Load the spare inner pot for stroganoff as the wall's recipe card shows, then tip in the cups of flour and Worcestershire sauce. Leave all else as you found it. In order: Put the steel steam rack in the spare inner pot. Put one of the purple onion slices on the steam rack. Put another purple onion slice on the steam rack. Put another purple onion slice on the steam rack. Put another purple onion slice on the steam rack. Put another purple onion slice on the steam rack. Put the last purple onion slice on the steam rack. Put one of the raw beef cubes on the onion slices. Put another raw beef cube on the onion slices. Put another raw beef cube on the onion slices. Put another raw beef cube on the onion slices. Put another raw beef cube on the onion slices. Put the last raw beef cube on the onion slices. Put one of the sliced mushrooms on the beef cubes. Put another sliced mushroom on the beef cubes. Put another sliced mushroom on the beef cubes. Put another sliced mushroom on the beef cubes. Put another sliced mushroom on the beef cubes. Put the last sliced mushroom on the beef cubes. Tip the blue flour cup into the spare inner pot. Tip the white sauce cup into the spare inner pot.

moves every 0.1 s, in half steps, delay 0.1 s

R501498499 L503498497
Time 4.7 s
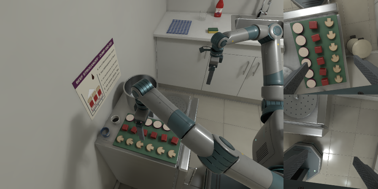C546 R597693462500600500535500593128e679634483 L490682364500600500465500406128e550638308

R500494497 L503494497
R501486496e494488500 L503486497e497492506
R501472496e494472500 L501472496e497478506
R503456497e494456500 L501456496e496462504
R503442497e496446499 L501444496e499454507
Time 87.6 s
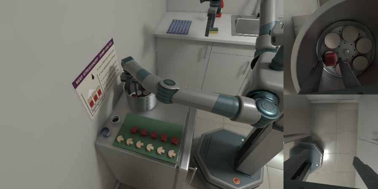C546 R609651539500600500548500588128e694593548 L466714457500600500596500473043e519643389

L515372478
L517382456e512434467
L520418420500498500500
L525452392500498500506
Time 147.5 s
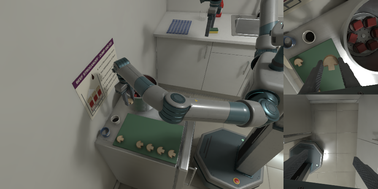C546 R609651538500600500548500588128e694593548 L466690418501600500561500580043e521628350

L515496641
L515498638
L515498633
L513498611
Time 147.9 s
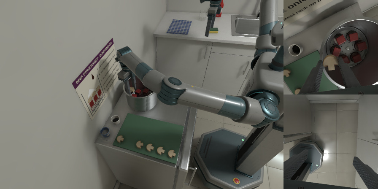C546 R609651539500600500548500588128e694593548 L467689442501600500561500580043e521627373

L511500585
L507498548
L503500520
hold
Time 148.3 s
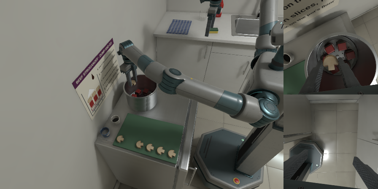C546 R609651539500600500548500588128e694593548 L469689456500600500561500580043e523629390

hold
hold
hold
hold
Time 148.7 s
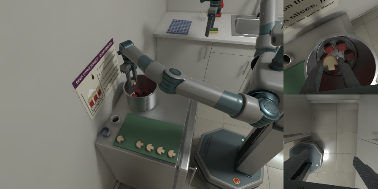C546 R609651538500600500548500588128e694593548 L469689456500600500561500580043e523630391

hold
L500498494
hold
hold
hold
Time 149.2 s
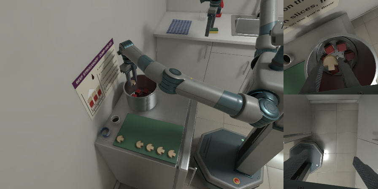C546 R609651539500600500548500588128e694593548 L468689456500600500561500580043e523630390

hold
L501516496
L500538497
L497568497
L494590497
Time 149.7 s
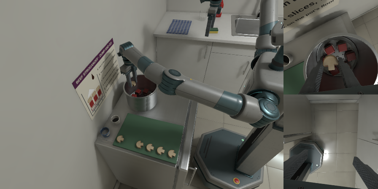C546 R609651539500600500548500588128e694593548 L468693456500600500561500580043e523631390

L491604497
L491606497
L494592497
L497576497501500501500
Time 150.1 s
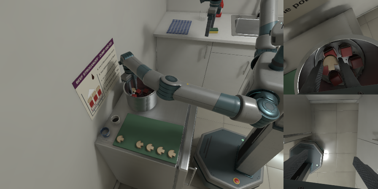C546 R609651539500600500548500588128e694593548 L467708456500600500561500580043e520639389

L499554499
L500538497
hold
L500508497500500500510
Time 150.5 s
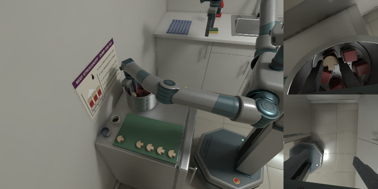C546 R609651539500600500548500588128e694593548 L466719456500600500561500580043e519645388

L500500497500500500509
hold
L503498497
hold
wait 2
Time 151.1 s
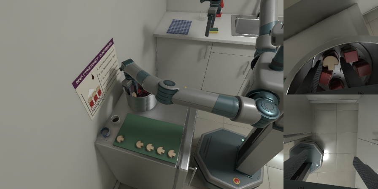C546 R609651539500600500548500588128e694593548 L466720456500600500561500580052e519645388

L503476497
L506452497
L507416496
L510392495e516444509
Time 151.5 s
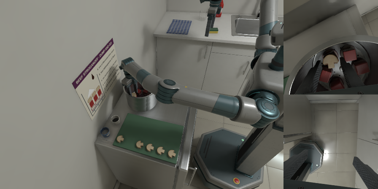C546 R609651539500600500548500588128e694593548 L466716456500600500561500580052e519644388

L510372493500498500500
L510370487500496500500
L500386459500494500500
L488412425500490500504
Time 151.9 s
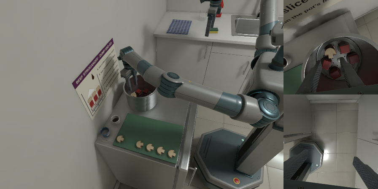C546 R609651539500600500548500588128e694593548 L468696455500600500560500580052e521633388

L476450392500488500500
L470484375500486500500
L465510368500486500500
L465524368499486499500
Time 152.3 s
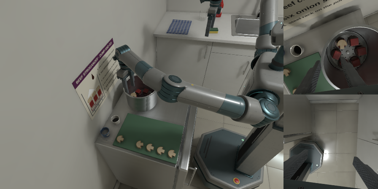C546 R609651538500600500548500588128e694593548 L464688438499600500554500584056e521627376

L465532371499488499500
L468540374500488500500
L468548376500488500500e496524414
L470554378500486500500
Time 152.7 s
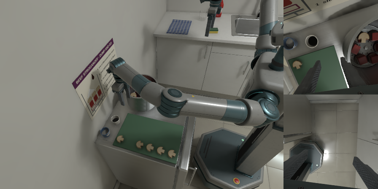C546 R609651539500600500548500588128e694593548 L458693417499600500548500588056e519630359

L470560381500486500500
L471562382500486500500
L470566383500486500500
L470564383500486500500
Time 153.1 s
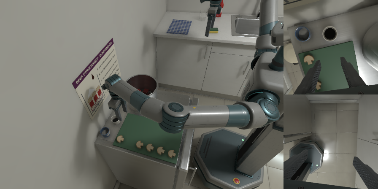C546 R609651538500600500548500588128e694593548 L453704397500600500540500591056e519635344

L471566388500488500500
L475566399500488500500
L482562426
L490556455
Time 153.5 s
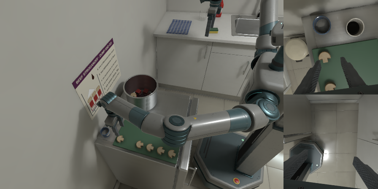C546 R609651538500600500548500588128e694593548 L448715379500600500534500594056e520642334

L497536480
hold
L501502499
hold
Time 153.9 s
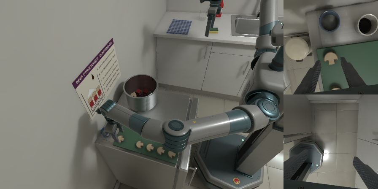C546 R609651538500600500548500588128e694593548 L447721375500600500533500594056e520646331

hold
L503498500500498500500
L503502500
L503520500
L503540500
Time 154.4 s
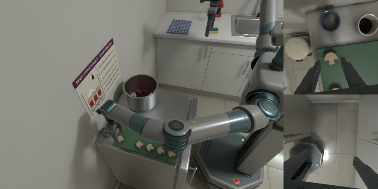C546 R609651538500600500548500588128e694593548 L447722375500600500532500595056e520646331

L503550500500498500500e493522510
L503548500e493520510
L501530501e495510511
hold
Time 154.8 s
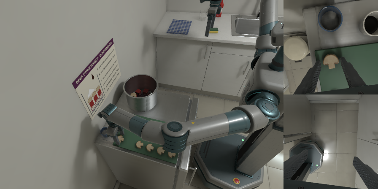C546 R609651538500600500548500588128e694593548 L447729375500600500531500595056e520649331

hold
L503498500
hold
L501498499500500500497
L501498499500500500496
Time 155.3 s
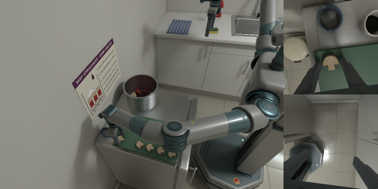C546 R609651538500600500548500588128e694593548 L447731375500600500531500595056e520649332

L503498500500500500497
L503498500
L503498500500500500497
hold
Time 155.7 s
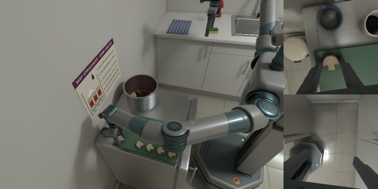C546 R609651538500600500548500588128e694593548 L447731375500600500531500595046e520649332

L503498500500500500497
hold
hold
L501496499499500501497
hold
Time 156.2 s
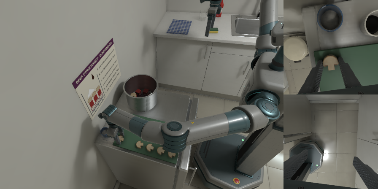C546 R609651538500600500548500588128e694593548 L447731375500600500531500595044e520649332

hold
L503498500
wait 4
L501498501
hold
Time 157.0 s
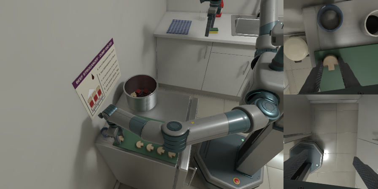C546 R609651538500600500548500588128e694593548 L447731375500600500531501595043e520649332

hold
hold
L503472500
L504444504
L510412521
